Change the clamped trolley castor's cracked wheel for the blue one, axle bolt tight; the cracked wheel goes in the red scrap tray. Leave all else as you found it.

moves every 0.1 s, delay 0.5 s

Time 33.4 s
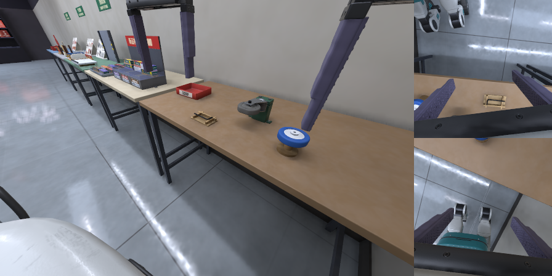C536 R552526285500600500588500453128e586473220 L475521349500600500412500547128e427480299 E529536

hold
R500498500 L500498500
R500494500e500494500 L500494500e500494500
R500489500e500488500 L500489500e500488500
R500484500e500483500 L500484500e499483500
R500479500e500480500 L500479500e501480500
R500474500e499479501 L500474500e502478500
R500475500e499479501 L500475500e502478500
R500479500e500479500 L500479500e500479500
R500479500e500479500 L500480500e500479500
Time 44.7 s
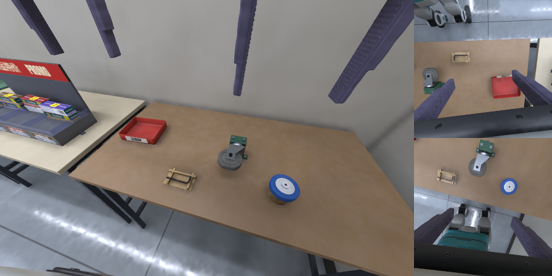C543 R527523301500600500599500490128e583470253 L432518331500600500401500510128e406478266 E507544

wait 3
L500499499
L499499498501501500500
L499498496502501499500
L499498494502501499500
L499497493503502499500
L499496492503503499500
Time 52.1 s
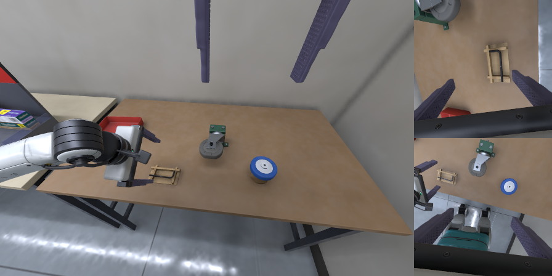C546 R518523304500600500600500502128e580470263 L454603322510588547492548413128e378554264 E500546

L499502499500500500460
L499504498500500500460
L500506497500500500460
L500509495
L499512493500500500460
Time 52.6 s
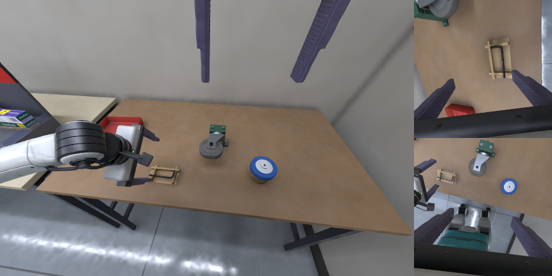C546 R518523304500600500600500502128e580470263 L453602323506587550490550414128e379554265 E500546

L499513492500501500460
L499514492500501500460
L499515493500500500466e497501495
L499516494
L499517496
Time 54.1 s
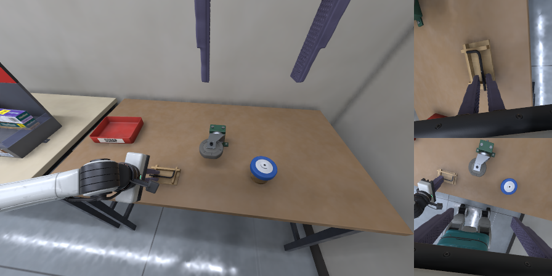C546 R518522304500600500600500502128e580470263 L452623318506587550489550414014e378560259 E500546

L500501500500500500486
hold
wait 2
L500501500
L500501500500500500500
hold
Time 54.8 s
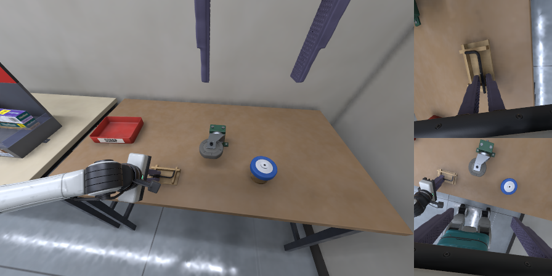C546 R518523304500600500600500502128e580470263 L452625319506587550489550414014e378562260 E500546

hold
R501502501500505500460 L500497500
R503504502500513500460 L500493500
R507508504500523500460 L501486501499499499500
R510511505500532500500e506501498 L503481501498498498500
R510513506500539500500e510505503 L507478500494494496500
R511515507500542500460e510505504 L512476501489490493500
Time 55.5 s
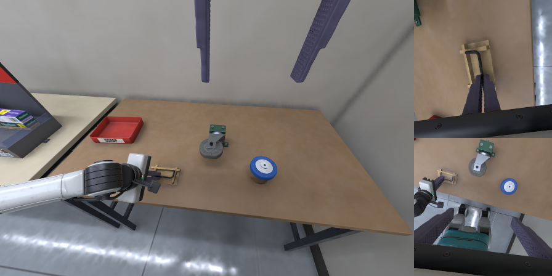C546 R518522304500600500600500502128e580470263 L453625319506586550489550414005e378562259 E500546

R511515507500542500460e511506504 L517475501485487491500
R512514506500542500460e512508506 L521474500483484489500
R512515506500543500460e511507505 L523474500482483489500
R511515507500543500462e510505503 L523474500482483488500
R511514506500543500500e510506504 L522474500482483488500
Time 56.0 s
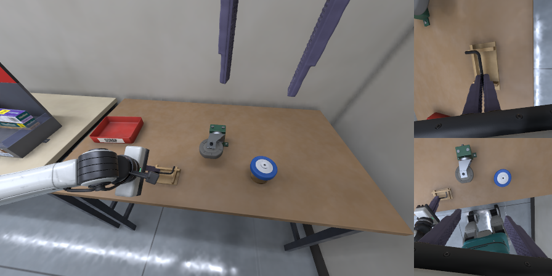C546 R522527307500600500589500454088e582470263 L454617319507588546495546412005e379559262 E500546

R511514506500543500500e509506503 L522473500482484488500
R511515507500543500500e509507503 L524473501482484488500
R511515507500543500500e510508504 L524475501482483488500
R511515506500543500500e509506503 L523480501482483488500
R511514506500543499500e509507504 L523484502482483488500
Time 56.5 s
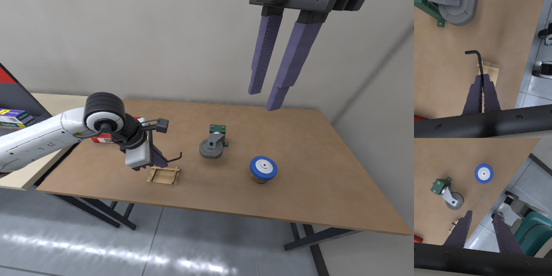C546 R528536310500600500527500404040e588474265 L465603319517597519529514405005e388556275 E500546

R511514507500543499500e507505502 L524491503482483488500
R512515507500542500500e508506502 L524496503482483488500
R512514507501542500500e509508502 L523497503483483488500
R511514506501543500500e508508503 L524497503483483488500
R511514506500543500500e509509505 L524497503482483488500
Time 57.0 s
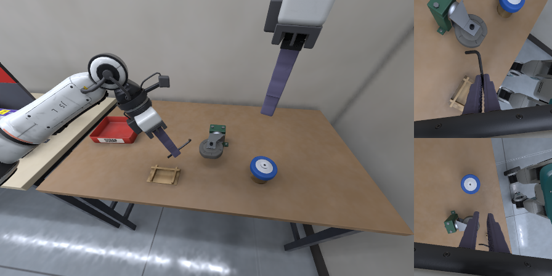C546 R534544314500600500447499415019e593477267 L478589320537593494556473422005e396555283 E500546

R511515506500543500500e508509505 L523496504482483488500
R511515507500543499500e508510504 L523497505482484488500
R511514507500543499500e506508503 L522497505483484488500
R511514506500543500500e507508502 L519500505486486490500
R511515506500543500500e509510503 L514504503490489492500
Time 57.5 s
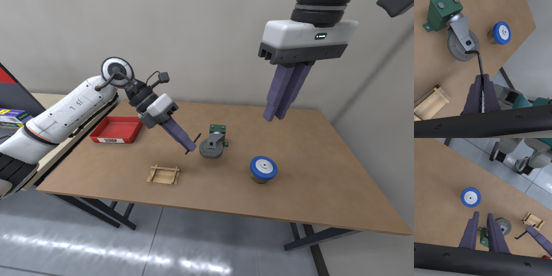C546 R541552318500600500402500481019e598481269 L491586322561577481566437459005e400561285 E500546

R512515506500543500500e509510504 L508505502494494495500
R512514507500543499500e509511504 L503505501497498498500
R511515506500543499500e508512504
R511515507500542500500e508512503
R510513506501540500500e505507501 L500500500
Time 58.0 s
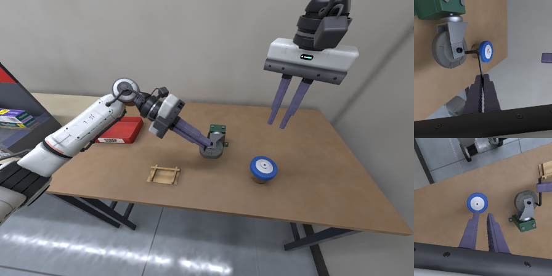C546 R547560321500600500419500559019e602486271 L503584324582554481555417502005e402570281 E500546

R509512505501536500500e502501500
R507509504500527500500
R504505503500517500500
R502502501500508500500
hold
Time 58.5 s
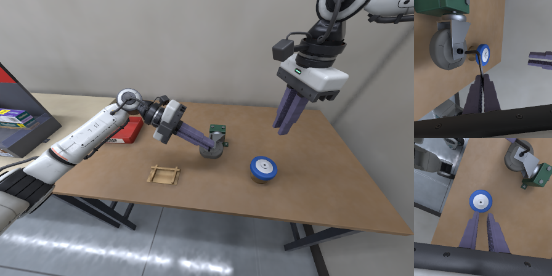C546 R553568325500600499489501599019e607493273 L506586325585549483551415510005e403573280 E500546

R500500500
hold
L500500500
L500503500500499500500
L500506499
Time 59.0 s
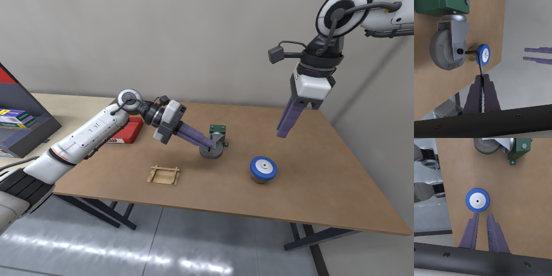C546 R556573327500600500532500595019e607493273 L506587325585549483551415510005e403573280 E500546

L500506499
L500505500
L500504501
L500503501
L500502501
L500501502
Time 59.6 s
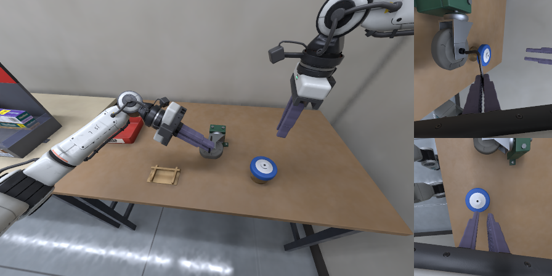C546 R556573327500600500532500595019e607493273 L506588325585549483551415510005e402573279 E500546

L500501502
L500501502501500500500
L500503500505499500500
L499505499510499499500
L499506498512500499500
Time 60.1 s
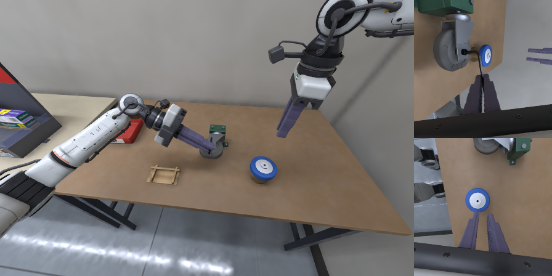C546 R556573327500600500532500595019e607493273 L506590325586549483551414510005e403574279 E500546

L499506498510500499500
L499503499506500499500
L499501500
hold
hold
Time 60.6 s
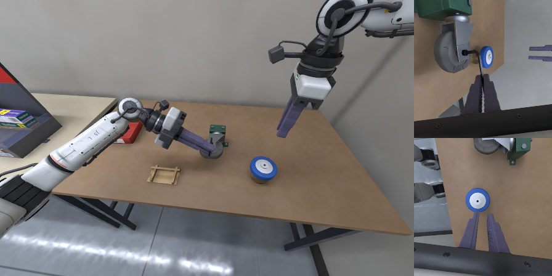C546 R556573327499600500532500595019e607493273 L506592325586550488550414502005e401575277 E500546

L501501500501498500500
L502501500501496500500
L503501501500495500500
L503502501500494500500
L504502501500493500500
L505501501500492500500
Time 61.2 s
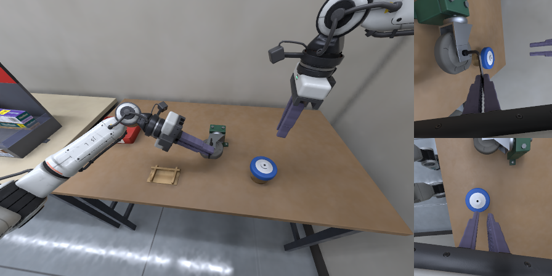C546 R556573327499600500532500595019e607493273 L506593324586550491549413496005e399577274 E500546

L506501502499491500500
L508502502499489500500
L510502502499488500500
L513502502498487499500
L514502503498487499500
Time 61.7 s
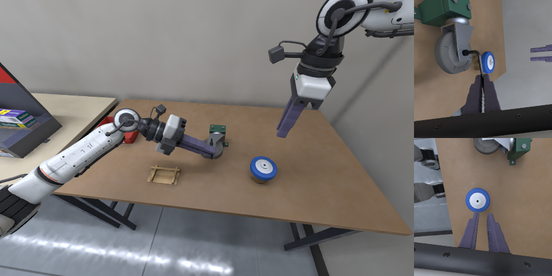C546 R556573327499600500532500595019e607493273 L507593324587550501550413500005e397577272 E500546

L514502503498488499500
L514502504498489499500
L514503504498489498500
L513503504498489498500
L512503505499489499500
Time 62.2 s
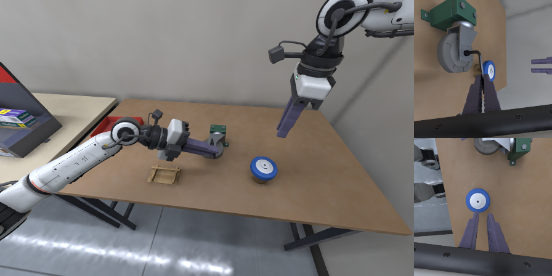C546 R556572327500600500532500595019e608493273 L510593325584550519550414509005e394577269 E500546

L511503505499490500500e516513503
L510502505499491500500e516511503
L507501503499495500500e511507502
Le503502500
L501500499500500499500
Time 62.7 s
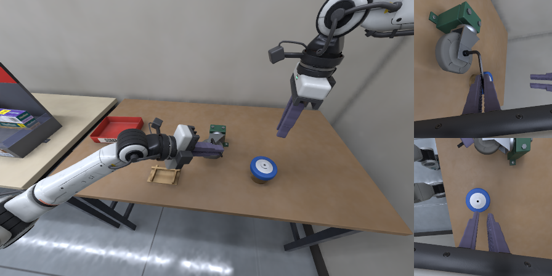C546 R556573327500600500532500595019e608493273 L513593327578550538545413521005e397582268 E500546

hold
hold
L501497500
L501494499500501500500
L498489499501503502500
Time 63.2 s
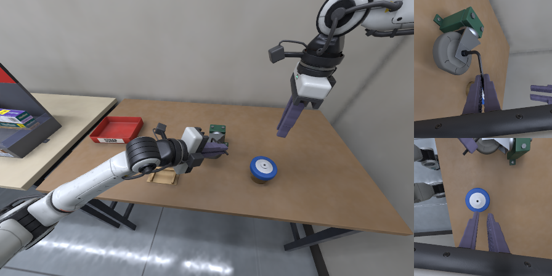C546 R556572327500600500532500595019e607493273 L516593328572550548542414527005e404587268 E500546

L494488498503506505500
L487492497506511510500
L481497496509515514500
L478501495510518516500
L477502495510519518500
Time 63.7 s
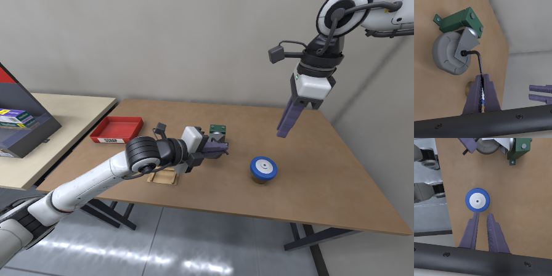C546 R556573327500600500532500595019e607493273 L517592328572550548542413527005e404586268 E500546

L476502496510519518500
L476503495511519518500
L476503495511519518500
L475502495511519518500
L475502496510519518500
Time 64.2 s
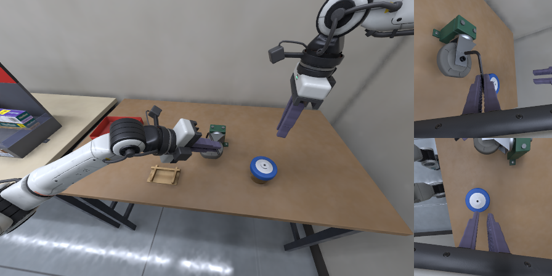C546 R556573327500600500532500595019e607493273 L509589326570559539563422505005e396575273 E500546

R499500500 L475503497510519518500
R494502501 L475506497511519518500
R486504504 L474509497511519518500
R473506507 L474514497511518518500
R461508510500501499500 L474519497511518518500
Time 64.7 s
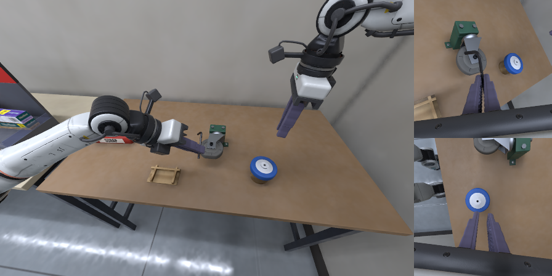C546 R556573327499600500532500595019e607493273 L495590323559575529580451465005e390563275 E500546

R455511512 L474520498511519518500
R451511513500501500500 L474520498510519518500
R451511513 L475521498510519518500
R451511513501501501500 L475520498511519518500
R451512513 L475520498511519518500e492496492
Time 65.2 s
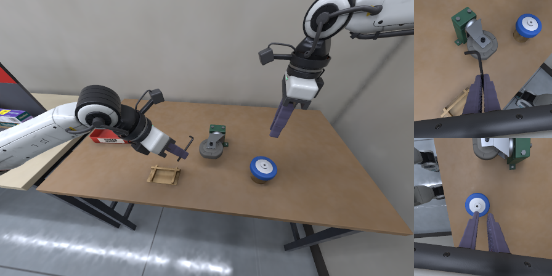C546 R550574329499600500532500595019e602493277 L481595321541587527571489431005e387556275 E500546

R453512512501501501500 L475520498511518518500
R462514510 L475519499511518518500
R473517508 L476519499510518517500
R486519504 L481519499508514514500
R495518501 L487518499506510510500
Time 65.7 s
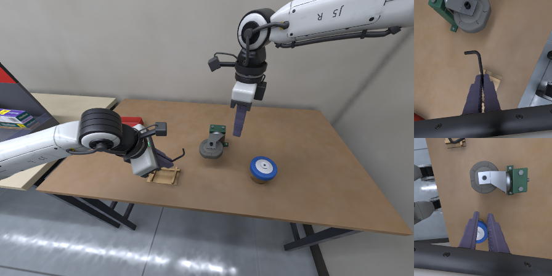C546 R523580335501600499534500594019e580495290 L467606320520592535538525411005e383555271 E500546

R500514501 L493514499503506505500
R500509501500500500500 L498509499
R500504500 L499504500
L500501500500500500500
hold
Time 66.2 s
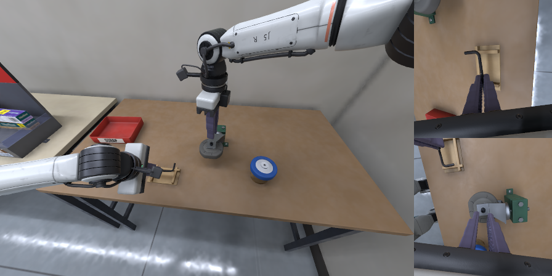C546 R505589340500600500535500594019e563502296 L454617319505588548496548412005e379555265 E500546

hold
R500502500 L501501500
R500506500 L501502500
R501510500 L500504500499500500500
R501513500 L500506500498501499500
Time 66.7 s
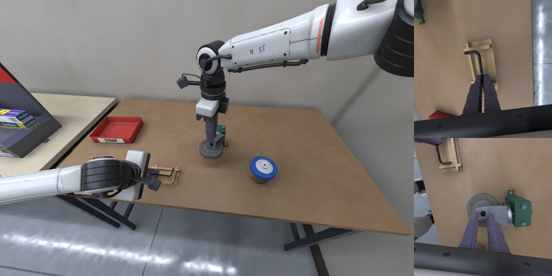C546 R505593340500600500535500594019e562504297 L452621319503586550489550414005e378556263 E500546

R501513500 L501507500
R500510500 L500507500499500499500
R500506500 L500505500
R500504500 L500503500499501500500
hold
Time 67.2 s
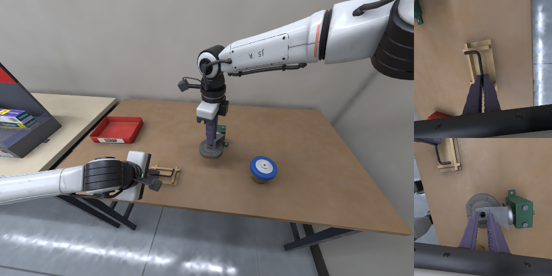C546 R505596340500600500535500594019e562505297 L452623319504587549489549414005e379557264 E500546

L500500500500500500500
hold
R500500499500500500489 L500500500500500500510
L500500500500500500508
hold
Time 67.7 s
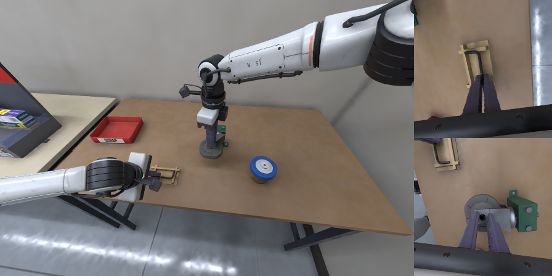C546 R505601340500600500535500594019e562507298 L453625319505588547489548413005e378557263 E500546

hold
hold
hold
hold
hold
R500500500500477500500 L500498499
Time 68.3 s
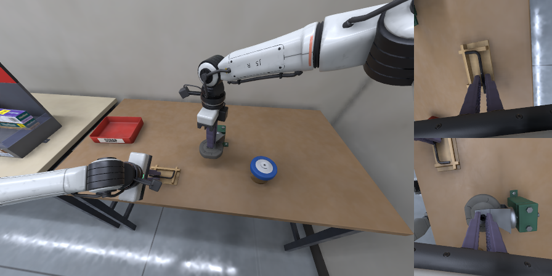C546 R505601340500600500535500594012e562507298 L453625319505588548489548413015e378557263 E500546

R500500500500454500500 L500494497
R500500500500447500500 L499486496
R500500500500446500500 L499479496500499499540
R500500500500446500500e504506502 L500477500500495497540
R500500500500446500500 L501480504499492495540
R500500500499446500500 L501486507499489492540
R500500500499445500500 L500492510499487491540
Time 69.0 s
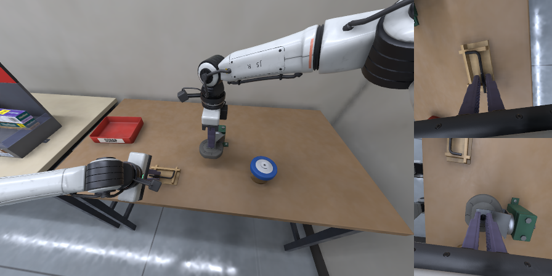C546 R505601340500600500501500600012e563509299 L453624318505588547489548413013e378557263 E500546

R500500500500445501500 L501495511499486491540
R500500500500446501500 L501495512499486490540
R500500499500446500500 L501495512499486490524
R500500499500446500500 L501495512500486490500
R500500500499446500500 L501495511499486490500
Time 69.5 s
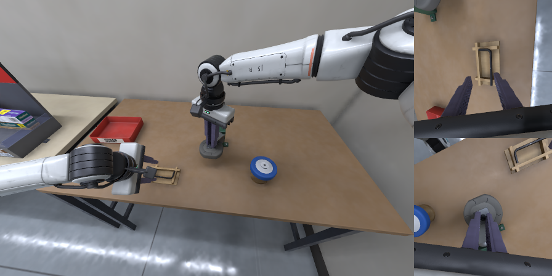C546 R505601340500600500415500552012e566514300 L453614319507588548503548412056e377553262 E500546

R501500500499446500500e501504501 L501495511499486490500e501498502
R501500500500446500500 L501494512500486490500
R501500500500445500500 L501494512499486491500
R501500500500445500500 L501495511499486491500
R501500500500446500500 L501495511499486490500
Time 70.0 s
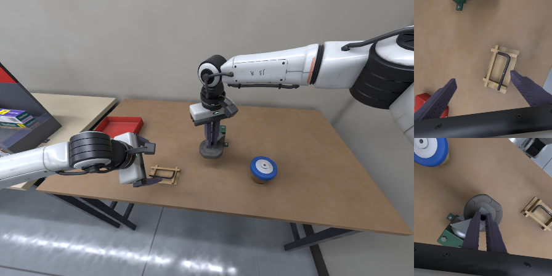C546 R505600340500600501412500452012e568518301 L453611326510587548535543416120e377554263 E500546

R501500500500446500500 L501494512500485490500
R500500500500446499500 L501495512500485490500
R500500500500446499500 L501495512499486490500
R500500500500446500500 L501495512499487490500
R500500500499445500500e500502500 L500494512499486491500
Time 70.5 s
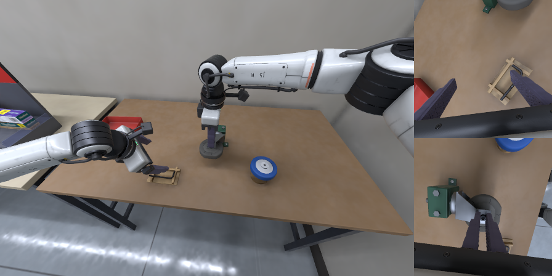C546 R505600340500600500497500400012e569521302 L453608332513586550563532429120e378554264 E500546

R500500500499445500500 L500495511499486491500
R500500500500446500500 L500495511500487491500
R500500500500446500500 L501496510500488492500
R500500500500446500500 L501496508500491494500
R500500500500449500500 L500498504500495496500
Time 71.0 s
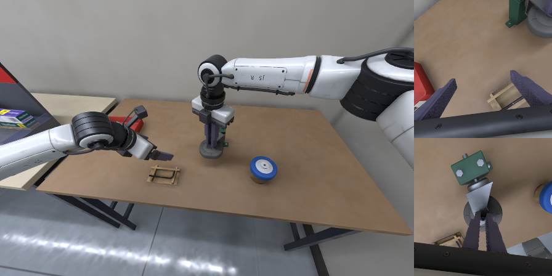C546 R505600340500600500584500446012e570525302 L454605339515584552585516450120e379556265 E500546

R500500500500468500500
L499500500500499500500
hold
hold
R500500500500503500510
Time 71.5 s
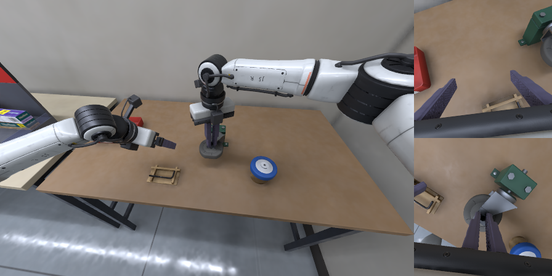C546 R505600340500600500589500546012e570527303 L454603344515582555596501471120e381558266 E500546

R500500500500509500506
R500500500500527500500
R500500500500545500500e500494499
R500500500500552500500
R500500500500553500500
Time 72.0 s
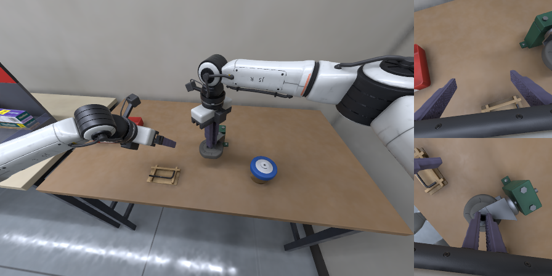C546 R505600340500600500573500569012e570527303 L454602344515582555596500473120e381558266 E500546

R500500500500554500500
R500500500500554500500
R500500500500554500500
R500500500500554500500
R500500500500554500500e498492499
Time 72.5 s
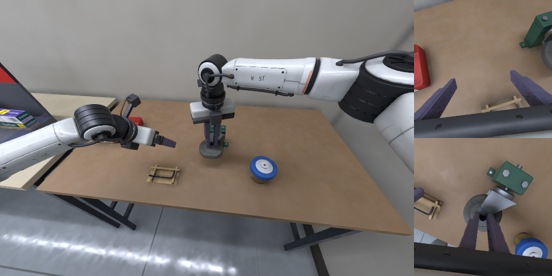C546 R505600340500600500599500516018e570526302 L454602344515582555596500473120e381558266 E500546

R500500500500553500500
R500500500501553500500
R500500499500554500500
R500500500500554500500
R500500501500554500500
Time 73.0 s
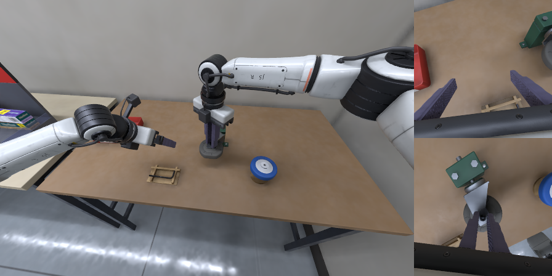C546 R505600340500600500564500423018e570524302 L454602344515582555596500473120e381558266 E500546

R500500500500554500500
R500500500500554500500
R500500500500553500500e497490498
R500500500501554500500
R500500500500554499500 L500500500
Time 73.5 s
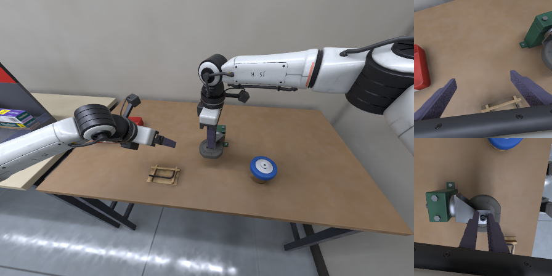C546 R505600340500600500467500406018e569521302 L454602344515582555596500473120e381558266 E500546

R500500500500554500500
R500500500500554500500
R500500500500553500500
R499500500500553500500
R500500500500554500500
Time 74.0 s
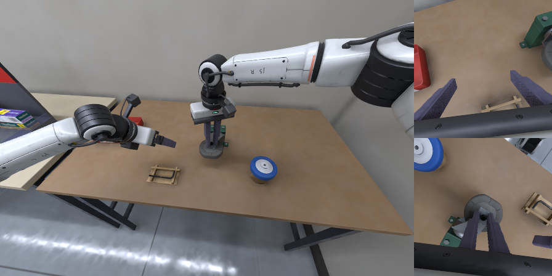C546 R505600340500600500402500480018e568516301 L454602344515582556596500473120e381558266 E500546

R500500500500554500500
R501500500500554500500
R501500500500554499500e492488496
R500500500500549500489
R499500500500528500500
